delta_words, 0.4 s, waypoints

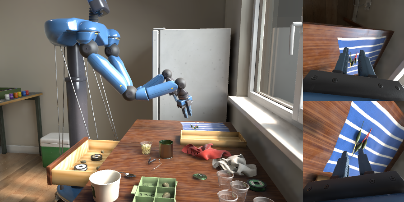R 238 368 1591, 27 94 21, 79 -34 51, 25. L 211 316 1796, 44 89 -14, 88 -46 -11, 26. Base. Camera 1215, 0 17 99, 100 0 0

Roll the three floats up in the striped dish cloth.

R left 15 up 1 near 24 tipnear 11 ccw 23 tipright 2 L right 0 B500500500
